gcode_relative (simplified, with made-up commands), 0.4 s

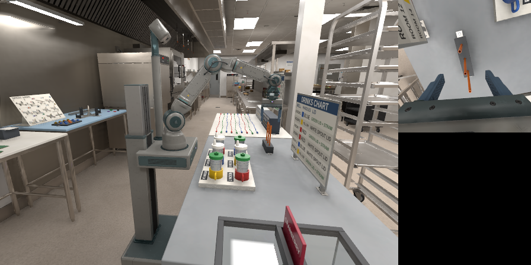R 617 94 186, 0 0 -100, -99 17 0, 82. Base. Camera 340 -1120 422, -11 96 -26, 99 12 0

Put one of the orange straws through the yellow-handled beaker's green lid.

G91 G1 X-1.1 Y1.2 Z-20.2 A0.0 B0.0 C0.3 S20.1
